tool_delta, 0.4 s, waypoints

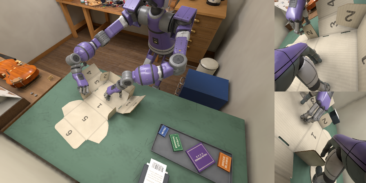R -366 689 502, -28 89 -36, 74 -4 -68, 17, tips 17 23 106, 18 67 108, 6 44 75, -10 40 66. L -155 729 505, 1 100 0, 100 -1 2, 64, tips 15 -8 124, 21 -85 126, 4 -90 125, -13 -86 122. Base. Camera 747, 0 80 60, 100 0 0

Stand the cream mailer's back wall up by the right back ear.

R499500502500500500491t501506500i501492500m500500500r500500500 L502505519493501501504t500500500i501504500m499489502r500500500 B500500500
